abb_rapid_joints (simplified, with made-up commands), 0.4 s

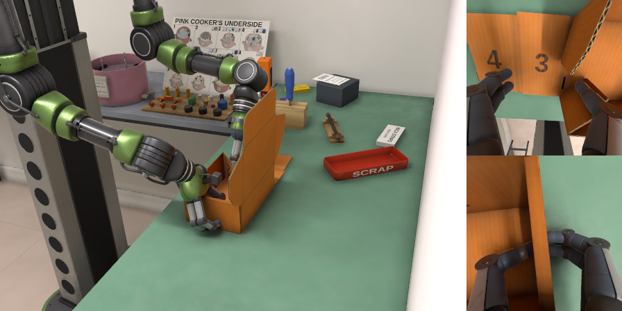R joints -8 -4 80 47 -56 63, 510 -102 10, 47 2 -88, 7 -100 2, 4, tips 0 -11 128, 12 10 130, -12 10 131. L joints -3 -2 88 38 -82 93, 451 141 44, 2 4 -100, 8 -100 -4, 100, tips 0 59 145, 12 -58 146, -12 -57 146. Torso joints 763. Base. Camera 1039 -850 696, -47 74 -48, 86 51 -5
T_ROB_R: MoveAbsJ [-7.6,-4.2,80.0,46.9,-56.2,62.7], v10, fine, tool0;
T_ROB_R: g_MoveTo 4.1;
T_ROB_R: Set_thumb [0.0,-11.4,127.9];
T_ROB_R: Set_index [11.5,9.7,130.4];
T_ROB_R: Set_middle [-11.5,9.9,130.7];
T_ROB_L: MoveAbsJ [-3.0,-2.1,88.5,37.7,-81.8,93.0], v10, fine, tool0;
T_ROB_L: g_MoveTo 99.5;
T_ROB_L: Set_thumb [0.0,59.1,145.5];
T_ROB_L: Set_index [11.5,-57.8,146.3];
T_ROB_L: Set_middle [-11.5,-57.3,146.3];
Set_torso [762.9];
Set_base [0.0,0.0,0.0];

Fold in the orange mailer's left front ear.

T_ROB_R: MoveAbsJ [-7.5,-4.2,77.9,48.9,-53.9,59.2], v30, fine, tool0;
T_ROB_R: g_MoveTo 0.0;
T_ROB_R: Set_thumb [0.0,-5.0,124.4];
T_ROB_R: Set_index [11.5,1.9,126.5];
T_ROB_R: Set_middle [-11.5,2.8,127.2];
T_ROB_L: MoveAbsJ [-7.7,-2.5,88.6,38.1,-81.9,97.3], v100, fine, tool0;
T_ROB_L: g_MoveTo 100.2;
T_ROB_L: Set_thumb [0.0,59.7,145.3];
T_ROB_L: Set_middle [-11.5,-57.7,146.3];
Set_torso [762.0];
Set_base [0.0,-0.1,0.0];
